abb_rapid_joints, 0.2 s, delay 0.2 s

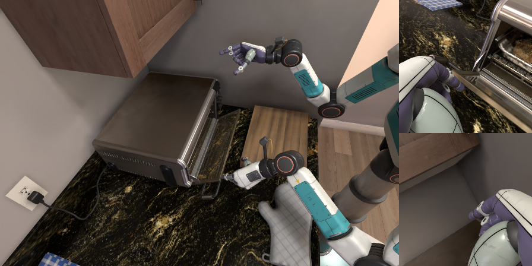R joints 22 10 -6 124 5 -62 78, 595 -150 370, 72 62 -32, 69 -69 21, 65, tips 15 -10 122, 16 103 119, 6 36 87, -9 31 79, -18 32 71. L joints 10 30 -33 119 -7 -74 118, 508 137 102, 55 -49 -67, -56 -82 15, 60, tips 15 10 122, 16 -94 120, 6 -36 87, -9 -31 78, -18 -32 70. Torso joints 572. Camera 423 559 792, 29 -61 -74, -94 -33 -9
T_ROB_R: MoveAbsJ [22.5,10.5,-5.5,123.7,5.2,-61.6,77.8], vmax, fine, tool0;
T_ROB_R: g_MoveTo 64.8;
T_ROB_R: Set_thumb [15.0,-10.0,122.0];
T_ROB_R: Set_index [15.8,103.2,118.6];
T_ROB_R: Set_middle [6.2,36.4,87.0];
T_ROB_R: Set_ring [-8.9,31.3,78.9];
T_ROB_R: Set_little [-18.3,32.1,70.9];
T_ROB_L: MoveAbsJ [10.1,29.6,-32.9,119.5,-7.2,-74.2,118.2], vmax, fine, tool0;
T_ROB_L: g_MoveTo 60.3;
T_ROB_L: Set_thumb [15.0,10.1,121.9];
T_ROB_L: Set_index [15.8,-94.1,120.5];
T_ROB_L: Set_middle [6.2,-36.3,87.0];
T_ROB_L: Set_ring [-8.9,-31.5,78.3];
T_ROB_L: Set_little [-18.5,-31.9,70.5];
Set_torso [571.6];

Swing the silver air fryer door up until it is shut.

T_ROB_R: MoveAbsJ [22.4,10.6,-5.4,124.0,5.3,-61.7,77.8], vmax, fine, tool0;
T_ROB_R: Set_thumb [14.8,-9.7,122.0];
T_ROB_R: Set_index [15.8,103.4,119.0];
T_ROB_R: Set_middle [6.5,36.0,87.1];
T_ROB_R: Set_ring [-9.0,31.2,78.2];
T_ROB_R: Set_little [-17.7,32.2,71.1];
T_ROB_L: MoveAbsJ [10.0,29.6,-33.0,119.5,-7.2,-73.9,118.0], vmax, fine, tool0;
T_ROB_L: Set_thumb [15.0,9.7,122.0];
T_ROB_L: Set_index [17.8,-93.1,121.5];
T_ROB_L: Set_middle [6.6,-35.9,87.1];
T_ROB_L: Set_ring [-9.0,-31.4,77.8];
T_ROB_L: Set_little [-17.8,-32.0,70.5];
